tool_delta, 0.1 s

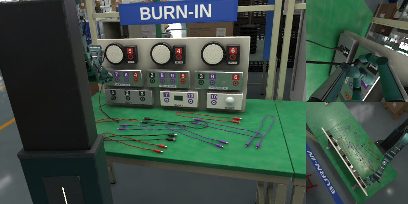R -316 492 1541, 12 68 72, 34 -71 61, 22, tips 0 30 106, 12 7 149, -13 7 149. Base. Camera 676, -3 39 92, 100 7 0

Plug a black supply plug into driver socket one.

R500503504500500500485t500500500i480488486m520488486 B500500500
